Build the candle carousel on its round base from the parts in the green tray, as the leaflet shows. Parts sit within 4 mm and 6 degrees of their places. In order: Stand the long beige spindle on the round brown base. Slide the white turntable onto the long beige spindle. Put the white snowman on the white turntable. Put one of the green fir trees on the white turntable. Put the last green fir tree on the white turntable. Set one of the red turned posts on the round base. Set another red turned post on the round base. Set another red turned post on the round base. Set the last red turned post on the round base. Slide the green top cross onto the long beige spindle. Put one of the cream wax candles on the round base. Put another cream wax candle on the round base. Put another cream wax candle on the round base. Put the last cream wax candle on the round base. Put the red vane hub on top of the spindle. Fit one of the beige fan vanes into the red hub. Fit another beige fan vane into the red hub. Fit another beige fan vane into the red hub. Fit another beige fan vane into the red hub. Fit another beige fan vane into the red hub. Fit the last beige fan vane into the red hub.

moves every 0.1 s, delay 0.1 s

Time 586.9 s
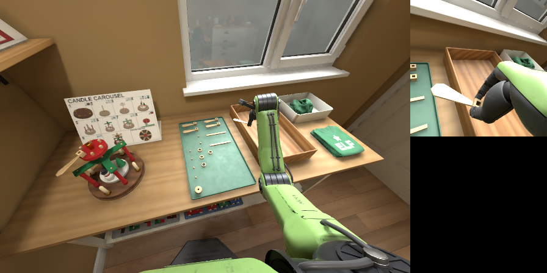C547 R565615382489599509555498584005t515532624i516561626m506544568r490541561e566611297

R550478490500519500500
R550478490500519500500
R550478489500519499500
R551478489500518499500
R550479489500518500500
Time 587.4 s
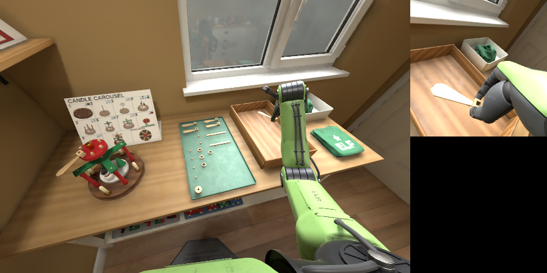C547 R591604377493599513580498560005t515532624i516561626m506544568r490541561e581602298

R550478490500517500500
R550478489500516500500
R550479489500515499500
R547480489500513499500
R539483491500510499500
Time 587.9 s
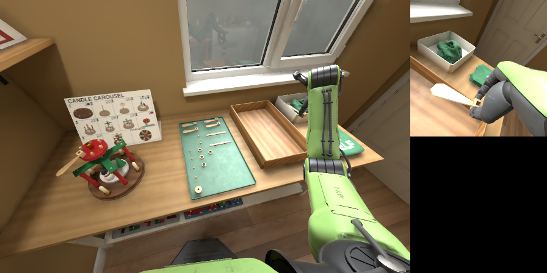C547 R617593372497599514594498534005t515532624i516561626m506544568r490541561e593590298

R529487493500506500500
R516493496500503500500
hold
hold
R500500499500500499500
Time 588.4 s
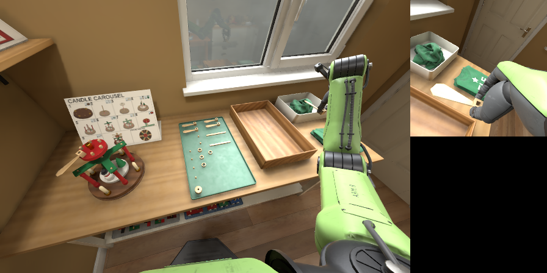C547 R628588370498599514597498526005t515532624i516561626m506544568r490541561e596586298

B500500501
R500500500 B496500508
B489500521
R498500500 B481499537
B474499551
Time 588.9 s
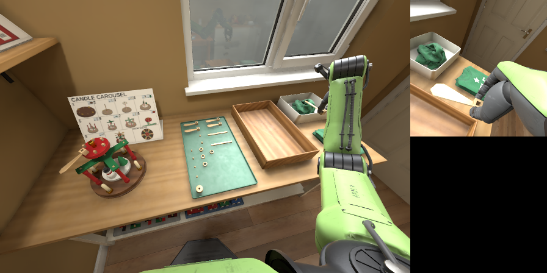C547 R628588370498599514597498526005t515533624i516561626m506544568r490541561e595586298

R497499499 B469498561
R499499500500500500500 B465498569
B463497573
R499500500 B461497574
B463498571
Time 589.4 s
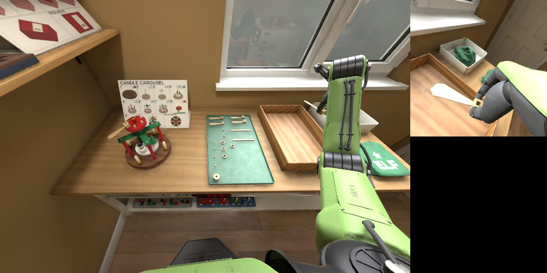C547 R627588370498599514596498526005t515532624i516561626m506544568r490541561e594586298

B466498565
B471498557
R501500502 B477499546
R501500501 B485499529
B492500515
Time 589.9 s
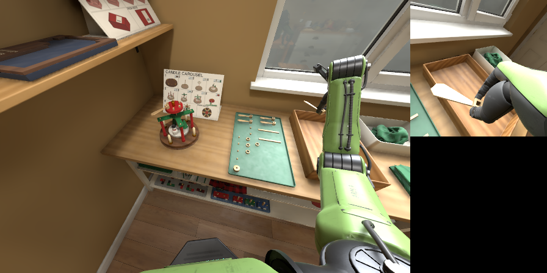C547 R627588370498599515596498526005t515532624i516561626m506544568r490541561e596586298

R502501500 B498500508
B500500511
R500500501 B501500522
R498499501 B500500533
R497499501 B500500543
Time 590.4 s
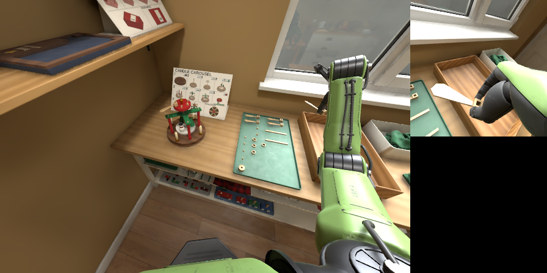C547 R628588370498599514597498526005t515532624i516561626m506544568r490541561e595586299

B500500552
B500500560
B500500567
R499500500 B500500572
B500500577
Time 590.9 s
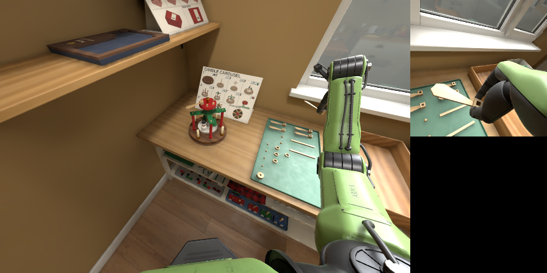C547 R627588370498599515596498526005t515533624i516561626m506544568r490541561e594586300

B500500581
B500500583
R499499501 B500500583
B500500582
R499499500 B500500580
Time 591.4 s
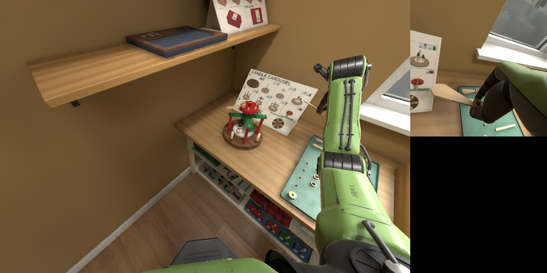C547 R627588370498599515596498526005t515532624i516561626m506544568r490541561e593586301

B500500577
B500500571
B500500564
B500500557
B500500550
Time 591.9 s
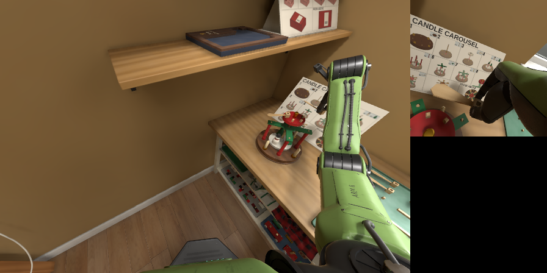C547 R627588370498599514596498526005t515532624i516561626m506544568r490541561e594586300

R500500500 B500500540
R501500500 B500500530
B500500520
R501499499 B500500510
R501499499
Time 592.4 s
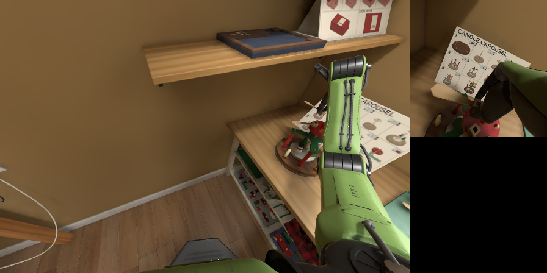C547 R628588370498599514596498526005t515532624i516561626m506544568r490541561e596586298

hold
hold
hold
hold
R504508497502503498500
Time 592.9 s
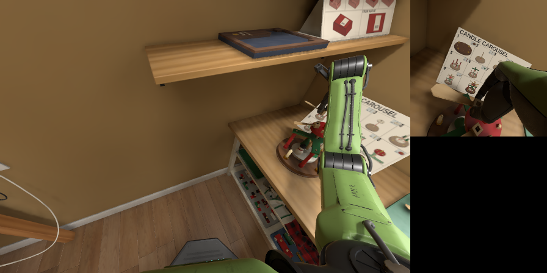C547 R628588370498599514597498526005t515532624i516561626m506544568r490541561e596586298

R508516494503506497500
R508521494503505496500
R504519497502502497500
R501512499
hold
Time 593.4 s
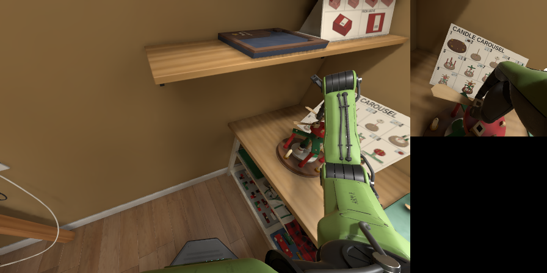C547 R631597368504598518598492520005t515532624i516561626m506544568r490541561e598592292

hold
hold
R499500500
R499501500
R499504500
R500506500
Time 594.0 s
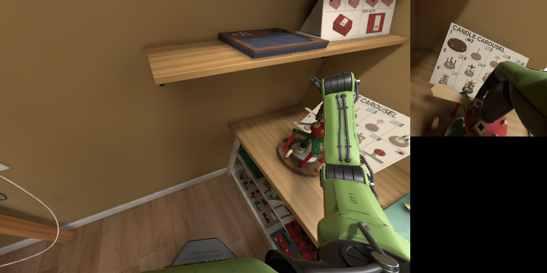C547 R631597368505598518598492520005t515532624i516561626m506544568r490541561e598592292

R500505500500500500500
hold
hold
hold
hold
R500503500
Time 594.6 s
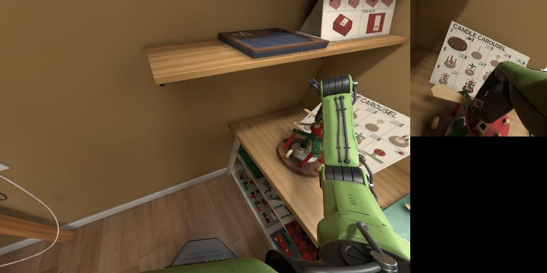C547 R631599368505598518598492520005t515533624i516561626m506544568r490541561e598593291

R501505500
R501504500
hold
hold
Rt500504499i500496499
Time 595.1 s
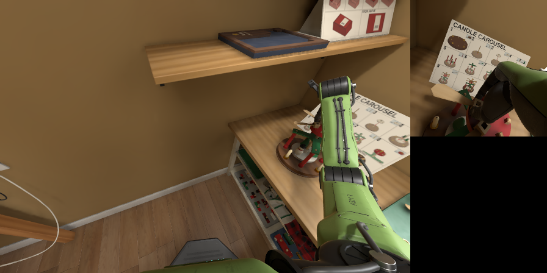C547 R631600368505598518598492520005t515532624i516561626m506544568r490541561e598593291

Rt500501500i500499500
Rt500499500i500501500
Rt500498500i500502500
Rt500497500i500503500
Rt500496500i500504500
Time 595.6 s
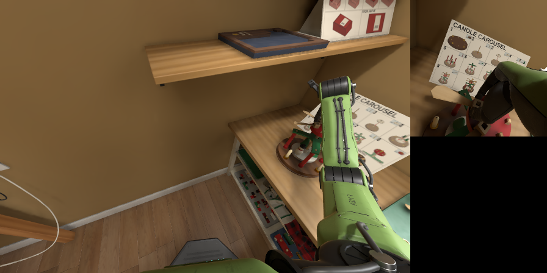C547 R631600368505598518598492520009t515530625i516564626m506544568r490541561e598593291

Rm500500502r500500501
Rm500499503r500499503
Rm500499504r500499504
Rr500499504
Rm500500502
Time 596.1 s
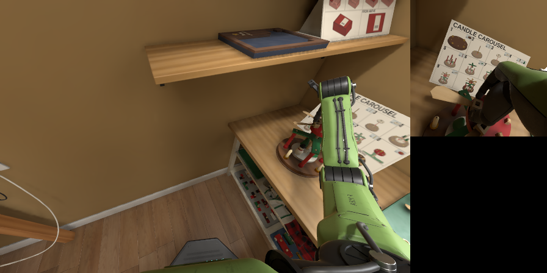C547 R631600368505598518598492520013t515527625i516567626m506543572r490540565e598593291

R499495500m500501502
R499488500500499500500
R500480500500498499500
R500475499500498499500
R500475500500498500500
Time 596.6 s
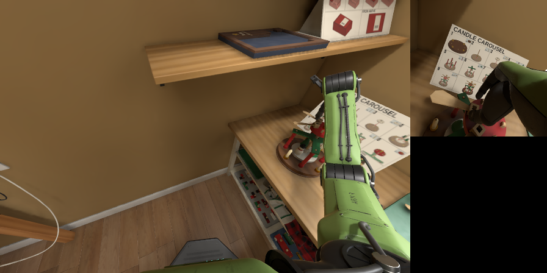C547 R631593368505598518597491522013t515527625i516567626m506544574r490540566e599590293

R500479500500498500500
R500487500500498500500
hold
hold
hold
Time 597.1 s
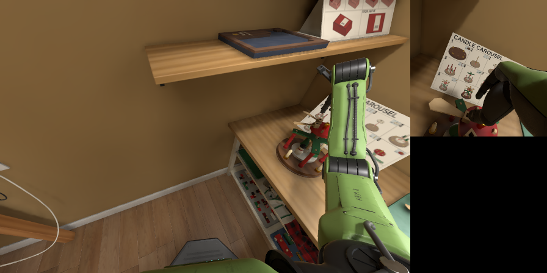C547 R631587368504598518597491524013t515527625i516567626m506544574r490540566e599587295

hold
R499500500
R499501500
R499501500
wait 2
B500500497
B501500486
B502500469
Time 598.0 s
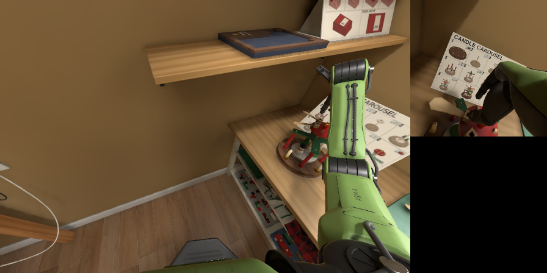C547 R631587368504598518597491524013t515527625i516567626m506544574r490540566e599588294

R501499499 B503500452
R502499498 B504500440
R502499499500500500500 B504500432
B504500428
R500500500 B504500428
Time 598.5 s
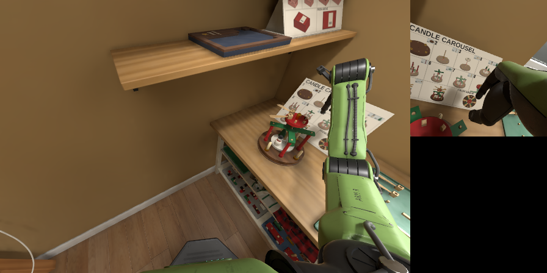C547 R631587368505598518597491524013t515527625i516567626m506544574r490540566e601587292

B505500432
B504500440
R499500500 B503500452
R498500500 B502500467
B501500484
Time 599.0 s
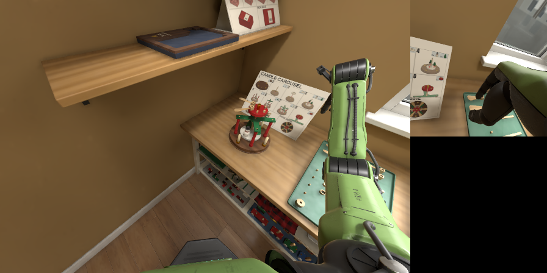C547 R631587368504598518597491524013t515527625i516567626m506544574r490540566e599587294

R498500501
R498500501
hold
hold
hold
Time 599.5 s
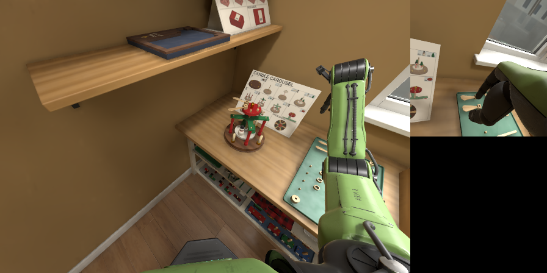C547 R631587368504598518597491524013t515527625i516567626m506544574r490540566e599587295

R488500505499494499500
R476501511497488498500
R468501515496484498500
R465500516496482498500
R464500516496482498500
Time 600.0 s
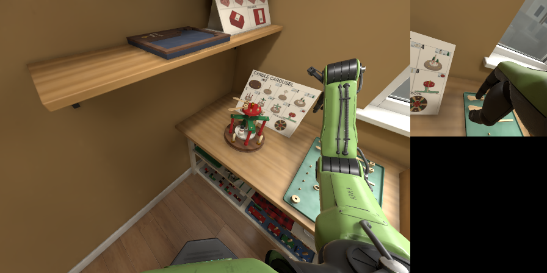C547 R621588372504599515590490542013t515527625i516567626m506544574r490540566e593590298

R463501517496482499500
R462501518496482499500
R460501518496482499500
R460501518496482499500
R459501519496482500500
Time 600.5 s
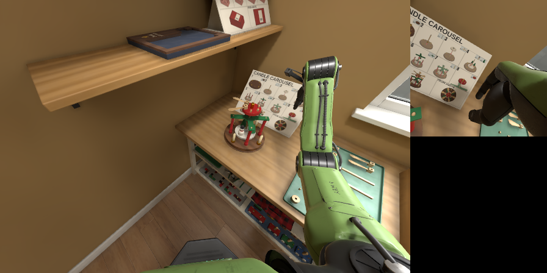C547 R601588381502600508571492570013t515527625i516567626m506544574r490540566e581591305

R458501520496482500500
R455501520496482500500
R453501521496482501500
R453501521496483501500
R453501521498483500500
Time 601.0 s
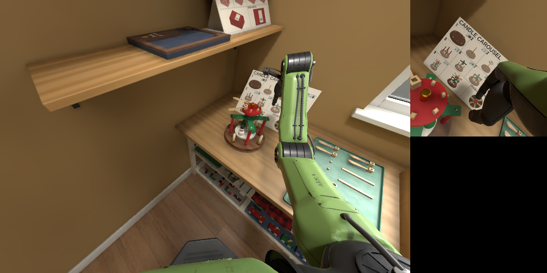C547 R578589391500600501545499589013t515527625i516567626m506544574r490540566e566588313

R455502519500484500500
R466508514500489500500
R480513509500495501500
R491511504500498501500
hold
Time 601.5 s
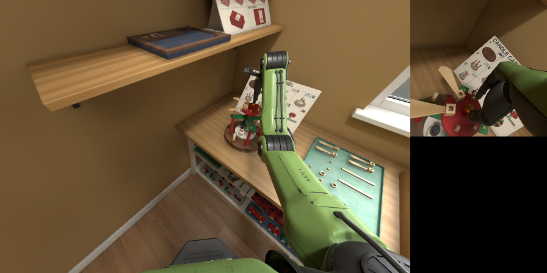C547 R562593398500600499527501596013t515527625i516567626m506544574r490540566e557588316

R499499500501500500500
hold
hold
hold
hold
R501500500
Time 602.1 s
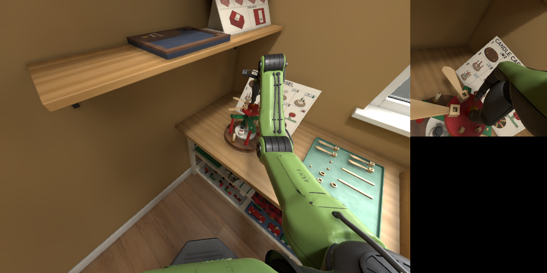C547 R561593398500600500526500596013t515527625i516567626m506544574r490540566e557588315

hold
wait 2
R491500489500498500500
R480500478500496500500
R470501470500494500500
R468503468500493500500
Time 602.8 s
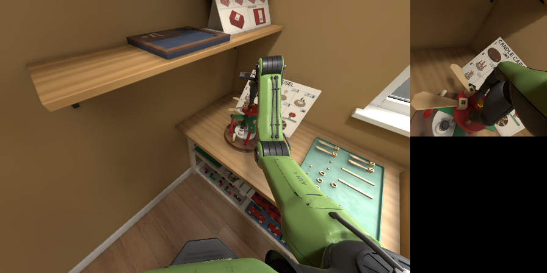C547 R554593391500600501522499598013t515527625i516567626m506544574r490540566e554594313

R476516477499494500500
R486526491499496500500
R488521510499496500500
R485509524499494500500
R486501531500495500500
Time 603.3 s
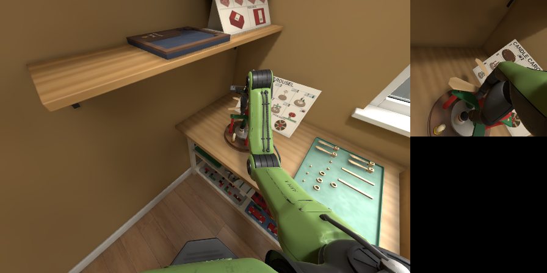C547 R545601389500600500512500599013t515527625i516567626m506544574r490540566e549600310

R492500531500497500500
R498500527
R502500523501499500500
R503500517501500500500
R503499513
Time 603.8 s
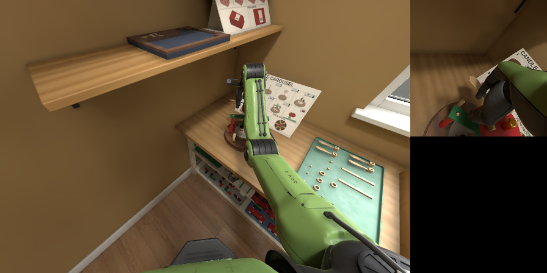C547 R544602402500600499509501600013t515527625i516567626m506544574r490540566e547590315

R504499510
R504499509
R502497503
R499495498
R498496497
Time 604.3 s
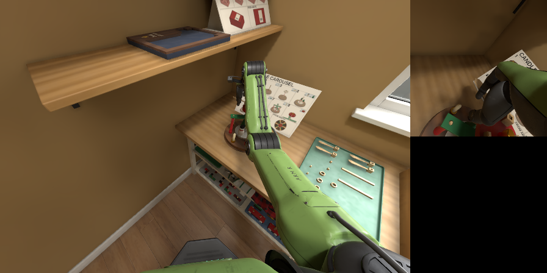C547 R545600405500600500509500600013t515527625i516567626m506544574r490540566e547587317

R499498498
hold
hold
R500491500
R500482500
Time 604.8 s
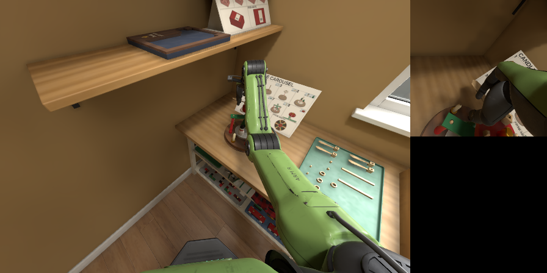C547 R545599405500600500509500600013t515527625i516567626m506544574r490540566e547586317

R500478500
R500482500
R500489500
hold
hold
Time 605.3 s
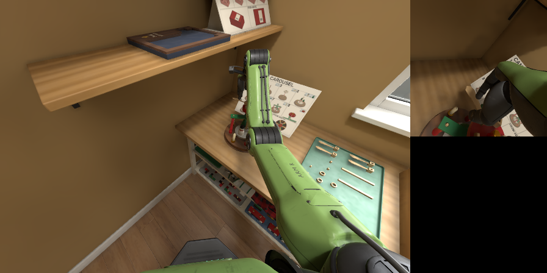C547 R545592405500600500509500600013t515527625i516567626m506544574r490540566e547582319

B500500499
B504500492
B510500480
B517499465
R501501502 B524499452
R502501501 B529498442
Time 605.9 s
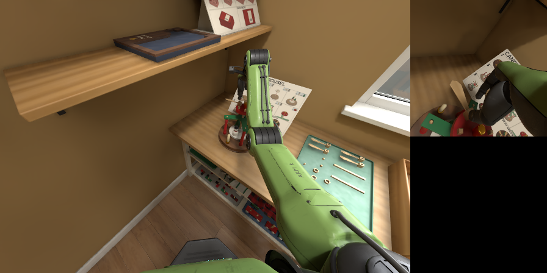C547 R545591405500600500509500600013t515527625i516567626m506544574r490540566e548582319

B534498433
R501500500 B536498427
B538497424
B538497423
R501500500 B537497428
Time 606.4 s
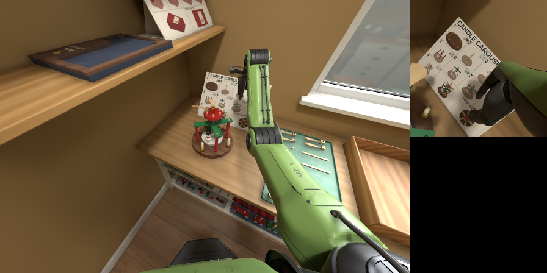C547 R545591405500600500509500600013t515527625i516567626m506544574r490540566e548582319

B534498435
B529498443
B523499454
R500499498 B517499465
R499499499 B510499480
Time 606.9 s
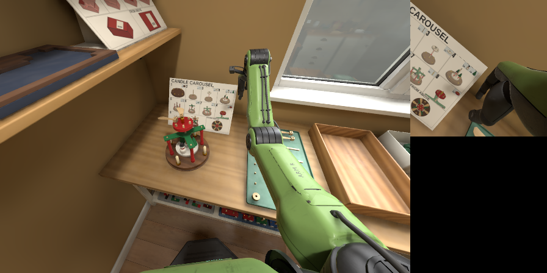C547 R545592405500600500509500600013t515527625i516567626m506544574r490540566e547582319

R498499499
R497499499
hold
hold
hold
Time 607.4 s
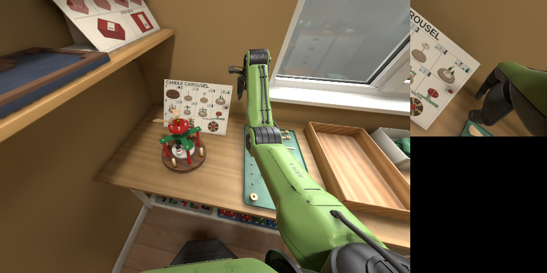C547 R545591405500600500509500600013t515527625i516567626m506544574r490540566e547582319

hold
hold
R508508498500500499500 B500500500
R518518496500501497500
R527528494499502496500
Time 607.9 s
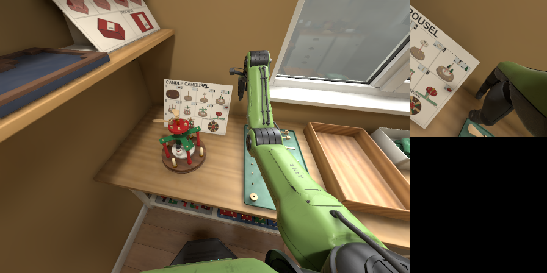C547 R548595404502600500509500600013t515527625i516567626m506544574r490540566e549584318

R532532493499502495500
R534535493499502494500
R535535493499502494500
R535535492499502494500
R535535492499502494500
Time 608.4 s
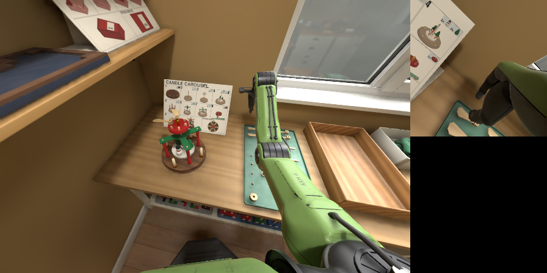C547 R566613401512599498513501599013t515527625i516567626m506544574r490540566e558595311

R535535492499502494500
R535535492500502494500
R535535492500502494500
R534536493499501494500
R527539494499502496500
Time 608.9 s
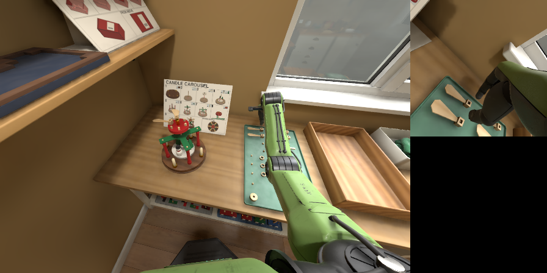C547 R585631397522597496516500599013t515527625i516567626m506544574r490540566e567603304

R519541495
R510536497
R504527499
R500514500
R500505500
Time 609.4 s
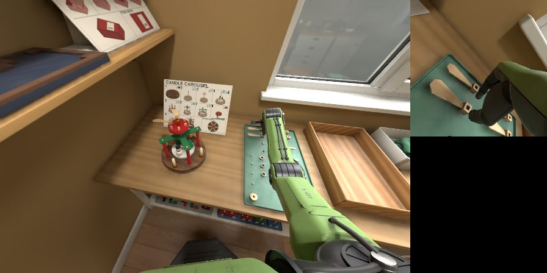C547 R590648396524597495518501598013t515527625i516567626m506544574r490540566e568606301

hold
hold
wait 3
R499499500
hold
hold
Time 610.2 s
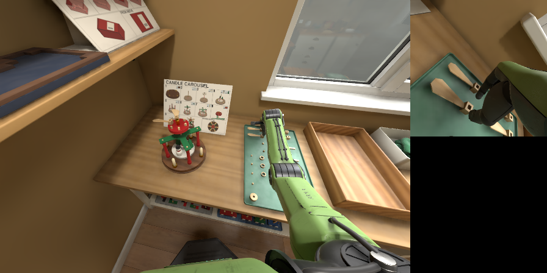C547 R590647396524597495518500598013t515527625i516567626m506544574r490540566e568606301

hold
R500508501500499500500
R501515501
R501518501
R500516500
R499510500
